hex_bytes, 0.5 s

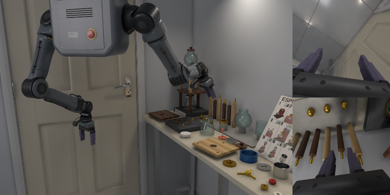R 412 390 1716, 46 87 19, -39 0 92, 32. L -363 611 1539, 0 100 0, -73 0 68, 94. Base. Camera 1357, 0 22 97, 100 2 0

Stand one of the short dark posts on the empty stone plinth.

7EE7FAA93800800800A8C800800800800800800000800800800
